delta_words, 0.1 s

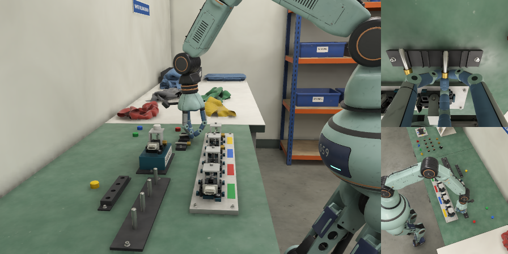R 6 340 1122, 8 100 -1, 59 -3 81, 7, tips 0 -14 146, 12 9 146, -5 3 142. Base. Camera 364, 0 27 96, 100 2 0

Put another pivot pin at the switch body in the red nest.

R right 2 up 33 near 5 close 7t500508497i492491495m501500499
